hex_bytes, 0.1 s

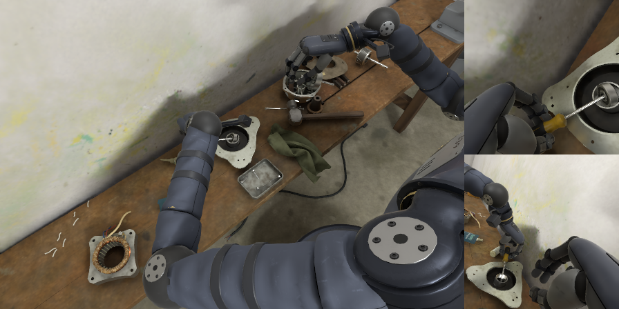R 146 580 584, -46 87 -20, -89 -46 7, 10, tips 15 34 125, 24 60 126, 7 59 126, -10 40 66, -22 39 60. L -117 734 504, -13 99 -3, 28 1 -96, 13, tips 15 -32 124, 24 -60 125, 7 -61 125, -10 -43 56, -22 -42 51. Base. Camera 783, -3 85 53, 100 3 0

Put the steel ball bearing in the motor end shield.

800800800800800800E368008008008008008008008008008008008008008008007FD7FD7E8800800800FF7800800800800800800800800800800800800800800800800800800
